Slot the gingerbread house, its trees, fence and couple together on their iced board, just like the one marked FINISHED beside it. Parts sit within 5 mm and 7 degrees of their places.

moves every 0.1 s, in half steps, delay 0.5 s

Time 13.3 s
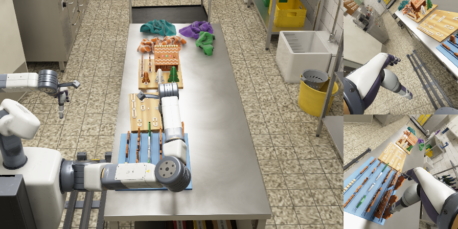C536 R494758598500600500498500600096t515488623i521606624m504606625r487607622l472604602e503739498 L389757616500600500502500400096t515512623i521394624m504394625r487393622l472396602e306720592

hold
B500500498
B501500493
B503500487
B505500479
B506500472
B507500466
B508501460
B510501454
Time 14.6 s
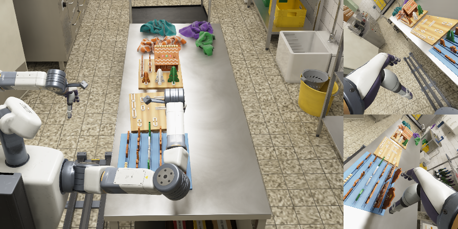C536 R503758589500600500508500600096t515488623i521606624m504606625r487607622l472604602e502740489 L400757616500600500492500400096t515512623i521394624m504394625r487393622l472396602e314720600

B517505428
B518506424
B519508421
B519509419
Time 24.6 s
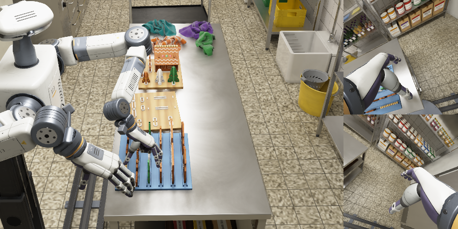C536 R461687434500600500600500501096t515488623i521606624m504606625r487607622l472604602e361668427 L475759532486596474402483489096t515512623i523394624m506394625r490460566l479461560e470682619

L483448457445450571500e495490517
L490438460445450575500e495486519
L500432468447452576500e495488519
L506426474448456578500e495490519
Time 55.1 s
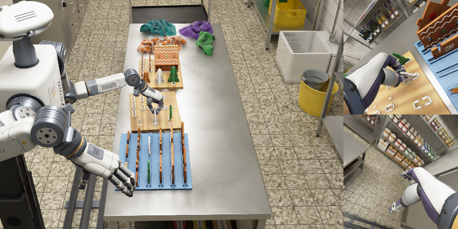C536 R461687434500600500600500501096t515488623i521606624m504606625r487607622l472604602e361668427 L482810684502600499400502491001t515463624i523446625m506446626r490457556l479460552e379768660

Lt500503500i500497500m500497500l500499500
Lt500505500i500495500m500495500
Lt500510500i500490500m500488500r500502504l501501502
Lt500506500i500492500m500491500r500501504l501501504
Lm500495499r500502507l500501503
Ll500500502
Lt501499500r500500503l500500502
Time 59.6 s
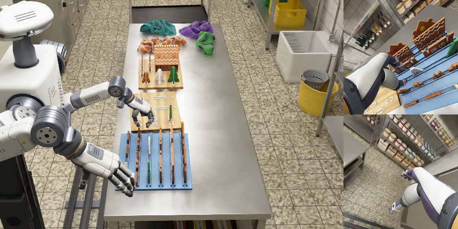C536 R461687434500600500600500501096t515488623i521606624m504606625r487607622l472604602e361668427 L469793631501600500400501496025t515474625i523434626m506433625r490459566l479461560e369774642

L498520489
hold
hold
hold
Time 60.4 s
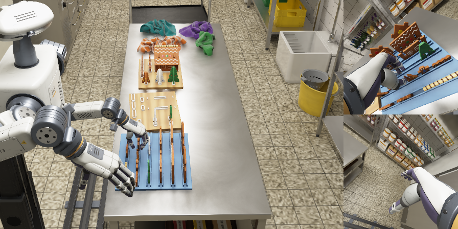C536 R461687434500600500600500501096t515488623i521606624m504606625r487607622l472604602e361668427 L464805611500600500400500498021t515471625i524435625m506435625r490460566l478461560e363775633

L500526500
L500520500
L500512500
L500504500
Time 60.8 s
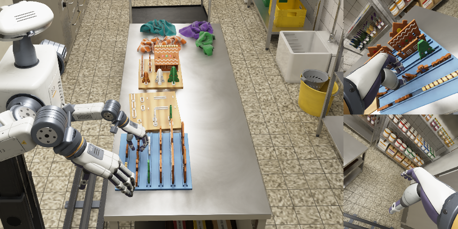C536 R461687434500600500600500501096t515488623i521606624m504606625r487607622l472604602e361668427 L464809611500600500400500498021t515471625i524435625m506435625r490460566l478461560e362775633

hold
hold
Lt500494500i500505500m500504500
hold
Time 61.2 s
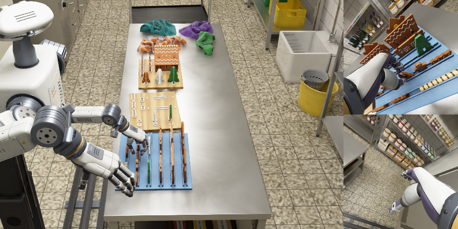C536 R461687434500600500600500501096t515488623i521606624m504606625r487607622l472604602e361668427 L464814611500600500400500498021t515471625i524435625m506435625r490460566l478461560e361775633

Lt500494500i500505500m500505500
Lt500495500i500505500m500505500
Lt500495500i500505500m500505500
Lt500495500i500505500m500505500
Lt500498500i500504500m500505500
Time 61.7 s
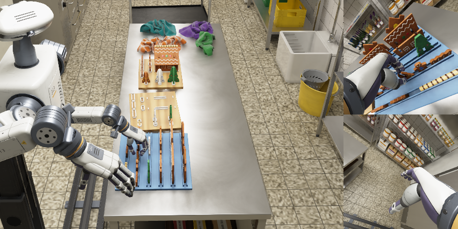C536 R461687434500600500600500501096t515488623i521606624m504606625r487607622l472604602e361669427 L464814611500600500400500498016t515469625i524438625m506437625r490460566l478461560e361775633

Lt500496498i500502499m500501499
Lt501491497i499503498m500502498r500500498l501500499
Lt501486495i499504498m500503497r500500497l501500497
L500492500i498506498m500505498r500500497
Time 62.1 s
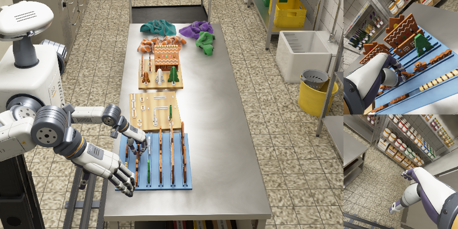C536 R461687434500600500600500501096t515488623i521606624m504606625r487607622l472604602e361668427 L464814611500600500400500498005t515463625i524443626m506443625r490460566l478461560e361775633

L500474500t501489496m500505498r500500497l501500497
L500452504r500500497
L500434511r500500497l500500498
L499424525r500500497l500500498
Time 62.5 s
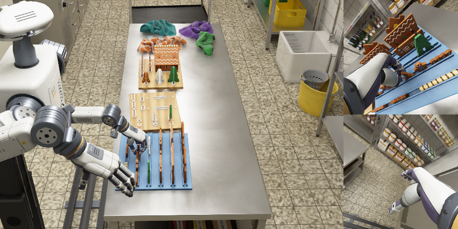C536 R461687434500600500600500501096t515488623i521606624m504606625r487607622l472604602e361669427 L464814611500600500400500498003t515462624i524444625m506444625r490460565l479461559e361775633

L499418547500498500500
L498424572r500499497l500499498
L497440591500498500500
L497458602
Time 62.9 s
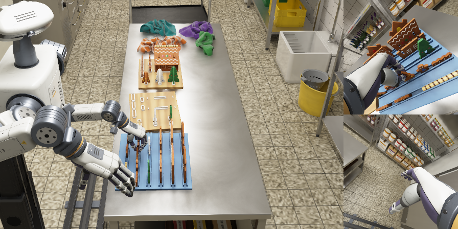C536 R461687434500600500600500501096t515488623i521606624m504606625r487607622l472604602e361668427 L464807611500600500400500498002t515461624i523444626m506444625r490460561l479461555e362775633

L495474606500498500500r499499499l500499499
L496488610
L496500610500498500500
L498508611r500499499l500499499
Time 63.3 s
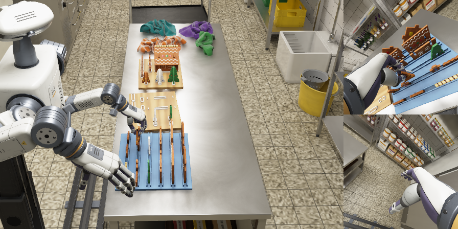C536 R461687434500600500600500501096t515488623i521606624m504606625r487607622l472604602e361669427 L464791623500600500400500497002t515461624i523444626m506444625r491459558l479460553e365774640

L498518611501498498500
L496530608501498498500
L495542601
L496552588500498500500
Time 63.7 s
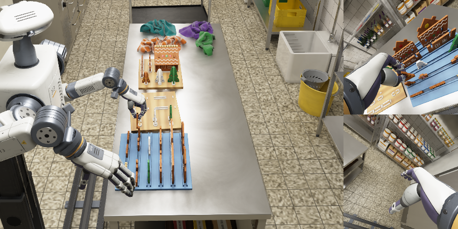C536 R461687434500600500600500501096t515488623i521606624m504606625r487607622l472604602e361669427 L463786645501600500400501496002t515461624i523444626m506444625r490458557l478459552e363768653

L497558569
L498556549501498498500
L499550525e501510486
L499534508
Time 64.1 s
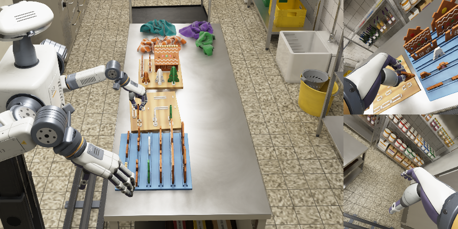C536 R461687434500600500600500501096t515488623i521606624m504606625r487607622l472604602e361669427 L462791668501600499400501495002t515461624i523444626m506444625r490458556l478458551e358762661

L499516502
hold
hold
Lr500499500l501501501
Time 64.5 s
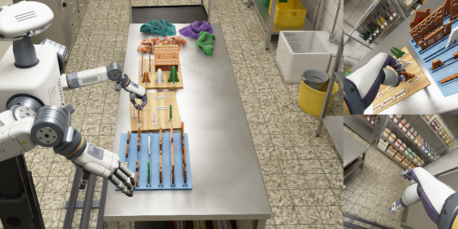C536 R461687434500600500600500501096t515488623i521606624m504606625r487607622l472604602e361669427 L462803681502600499400502494002t515461624i523444626m506444625r490458556l478458551e357760664

hold
hold
Ll501501501
hold
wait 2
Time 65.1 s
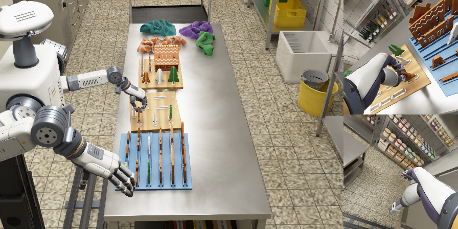C536 R461687434500600500600500501096t515488623i521606624m504606625r487607622l472604602e361668427 L462806682502600499400502494002t515461624i523444626m506444625r490457556l478459551e358761662

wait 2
L500510500499496497500
L500520500498492493500
L498524499500492494500
L498524499
L500520500
L502514501
hold
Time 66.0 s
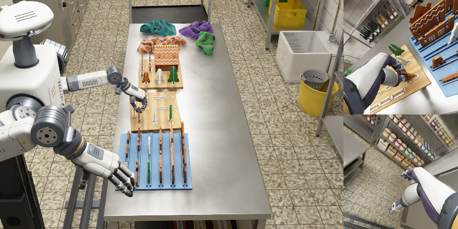C536 R461687434500600500600500501096t515488623i521606624m504606625r487607622l472604602e361668427 L462807682503600499400503492002t515461624i523444626m506444625r490457557l479460552e357762661

hold
L500500500
hold
hold
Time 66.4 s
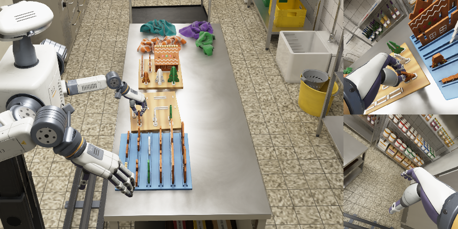C536 R461687434500600500600500501096t515488623i521606624m504606625r487607622l472604602e361668427 L462812682505600499401505489002t515461624i523444626m506444625r490457557l479460552e357763658

hold
L499502502499502497500
L497504501
L498506499
hold
L500502500
hold
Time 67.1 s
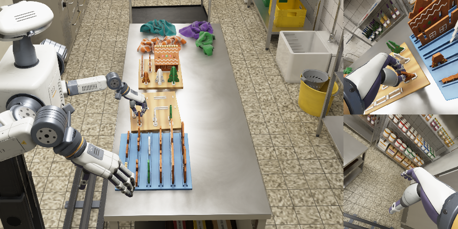C536 R461687434500600500600500501096t515488623i521606624m504606625r487607622l472604602e361668427 L462812682505600499401505489002t515461624i523444626m506444625r490457557l479460552e357764657

hold
Lt501492497i499505498m500504498l500501501
Lt500497499i500502499m500501499
Lt500501500i500499500m500499500l500499500
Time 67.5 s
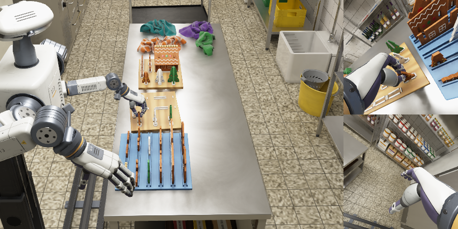C536 R461687434500600500600500501096t515488623i521606624m504606625r487607622l472604602e361668427 L462813682507600499401506490002t515461624i523444626m506444625r490457557l479460552e356763657

Lt500503500i500496500m500496500l500499500
Lt500505500i500495500m500495500
Lt500509500i500492500m500492500r500502503l501501502
Lt500507500m500495500r500501503l501501504
Lr500502506l500501503
